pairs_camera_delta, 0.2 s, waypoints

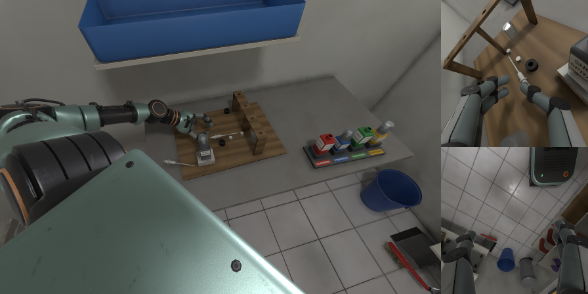R 517 358 368, 0 57 82, -77 -53 37, 126, tips 0 -75 146, 12 74 147, -12 74 147. L -56 -79 800, 74 18 65, -23 97 0, 17, tips 0 17 145, 12 -16 147, -12 -16 147. Base. Head 40 55. Camera 692, 0 -57 -82

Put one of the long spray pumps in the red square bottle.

R: position x=+0 y=+0 z=+0 rotation rx=+0.0 ry=+0.0 rz=+0.0 index index_x=+0 index_y=+0 index_z=+0 middle middle_x=+0 middle_y=+0 middle_z=+0 | L: position x=-12 y=+16 z=+11 rotation rx=-8.6 ry=+3.6 rz=-10.5 grip=+1 thumb thumb_x=+0 thumb_y=+0 thumb_z=+0 index index_x=+0 index_y=+0 index_z=+0 middle middle_x=+0 middle_y=+0 middle_z=+0 | base forward=+0 left=+0 turn_left=+0.0 | head pan=-0.1 tilt=+0.0
